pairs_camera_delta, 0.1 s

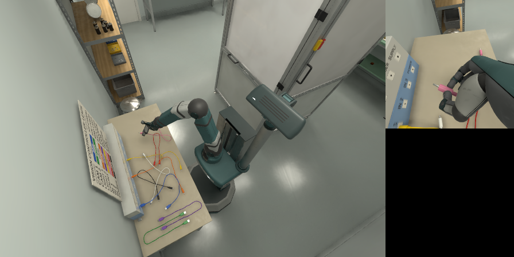R -359 39 1271, -61 70 36, -11 -53 84, 2, tips 18 34 107, 18 56 109, 7 45 63. Base. Camera 1283, 1 -54 -84

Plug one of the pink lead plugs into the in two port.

position x=-20 y=+27 z=+20 rotation rx=+2.7 ry=-2.7 rz=-4.2 grip=-2 thumb thumb_x=+1 thumb_y=+5 thumb_z=-2 index index_x=+1 index_y=-6 index_z=-4 middle middle_x=+0 middle_y=+0 middle_z=+0
